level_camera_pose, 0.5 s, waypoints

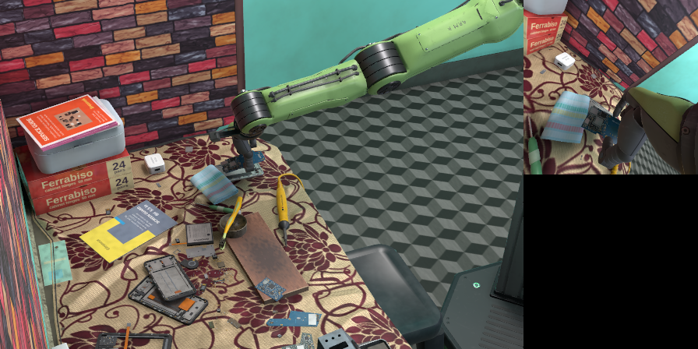R -52 1032 1418, 12 99 3, -26 1 96, 27, tips 17 18 107, 17 76 108, 6 44 64, -10 42 57. Camera 1099, -1 60 80, 100 1 0
R487758605512599503474501596027t500500500i500500500m500500500r500500500

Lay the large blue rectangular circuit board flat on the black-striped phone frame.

R485764615501600500495500600012t500504499i500496499r500499500
